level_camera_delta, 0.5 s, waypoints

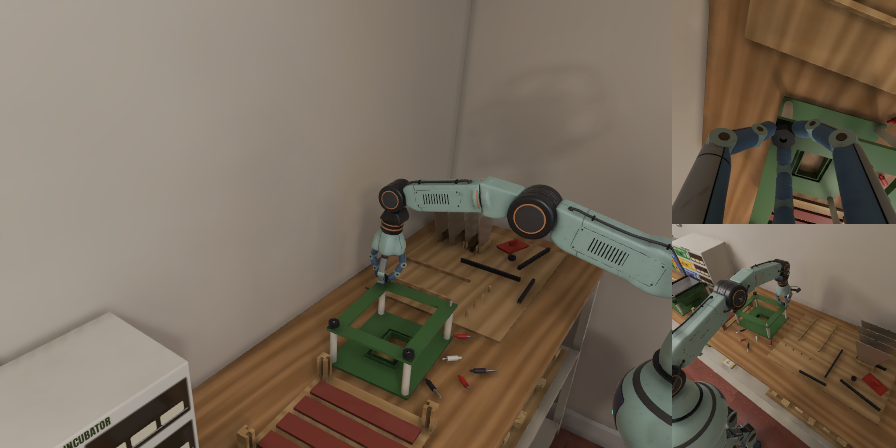R 148 785 1292, -7 100 5, 66 9 -74, 22, tips 0 -19 146, 17 10 146, -17 10 146. Base. Camera 1739, 1 44 90, 100 -2 0

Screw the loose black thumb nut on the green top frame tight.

R500500500494581504485t500507497i491495496m509495496 B500500500
